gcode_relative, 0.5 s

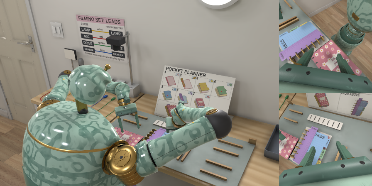R 548 -77 914, 38 45 -81, 73 -68 -4, 67. L 441 135 888, -32 -57 -76, -78 61 -13, 74. Base. Camera -329 -786 1739, 60 64 -48, 70 -71 -7

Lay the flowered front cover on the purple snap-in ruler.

T1 G91 G1 X-59.6 Y86.0 Z-13.0 A0.5 B8.0 C-18.2 S67.5
T2 G91 G1 X-20.6 Y43.1 Z0.5 A-0.4 B-4.1 C-20.5 S74.0
